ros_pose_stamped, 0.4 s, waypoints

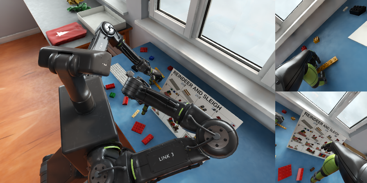R 296 12 258, 0 0 -100, 100 0 0, 96, tips 15 -12 123, 21 106 124, 4 106 125, -13 107 122, -28 104 102. L 472 378 3, 0 0 -100, -99 -13 0, 16, tips 17 -25 106, 17 -68 108, 6 -44 74, -10 -40 66, -22 -39 60. Base. Camera 89 -373 875, 20 63 -75, 94 -33 -2
right_pose: {position: {x: 0.2956, y: 0.0118, z: 0.2575}, orientation: {x: -0.707, y: -0.707, z: 0.001, w: 0.000}}
right_gripper: {position: 0.0960}
right_thumb: {thumb_x: 0.0149, thumb_y: -0.0120, thumb_z: 0.1231}
right_index: {index_x: 0.0211, index_y: 0.1056, index_z: 0.1242}
right_middle: {middle_x: 0.0039, middle_y: 0.1063, middle_z: 0.1253}
right_ring: {ring_x: -0.0125, ring_y: 0.1067, ring_z: 0.1216}
right_little: {little_x: -0.0282, little_y: 0.1043, little_z: 0.1022}
left_pose: {position: {x: 0.4721, y: 0.3781, z: 0.0030}, orientation: {x: 0.753, y: -0.658, z: 0.000, w: 0.002}}
left_gripper: {position: 0.0155}
left_thumb: {thumb_x: 0.0170, thumb_y: -0.0253, thumb_z: 0.1064}
left_index: {index_x: 0.0171, index_y: -0.0681, index_z: 0.1077}
left_middle: {middle_x: 0.0062, middle_y: -0.0437, middle_z: 0.0740}
left_ring: {ring_x: -0.0099, ring_y: -0.0401, ring_z: 0.0660}
left_little: {little_x: -0.0216, little_y: -0.0391, little_z: 0.0597}
base: {forward: 0.0000, left: 0.0000, turn_left: 0.000}

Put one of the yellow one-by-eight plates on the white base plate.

right_pose: {position: {x: 0.2944, y: 0.0117, z: 0.2579}, orientation: {x: -0.707, y: -0.707, z: 0.000, w: 0.000}}
left_pose: {position: {x: 0.4724, y: 0.3779, z: -0.0018}, orientation: {x: 0.753, y: -0.657, z: 0.001, w: 0.002}}
left_gripper: {position: 0.0138}
left_thumb: {thumb_x: 0.0175, thumb_y: -0.0278, thumb_z: 0.1064}
left_index: {index_x: 0.0173, index_y: -0.0656, index_z: 0.1077}
left_middle: {middle_x: 0.0062, middle_y: -0.0437, middle_z: 0.0747}
left_ring: {ring_x: -0.0099, ring_y: -0.0402, ring_z: 0.0654}
left_little: {little_x: -0.0209, little_y: -0.0391, little_z: 0.0602}
base: {forward: -0.0002, left: -0.0003, turn_left: 0.000}
